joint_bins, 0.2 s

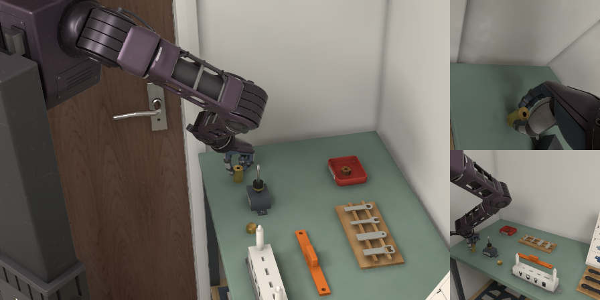R joints 48 37 -104 89 4 -58 108, 444 -153 898, 0 0 -100, 98 -20 0, 20, tips 13 21 104, 20 53 105, 5 54 105, -9 33 55, -18 33 50. Torso joints 916. Base. Camera -755 -1163 2041, 62 54 -57, 64 -77 -4

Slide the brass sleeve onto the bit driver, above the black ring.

137 147 130 158 134 117 121 15 128 127 128 128 128 128 128 128 128 128 128 127 128 128 128 128 128 128 128
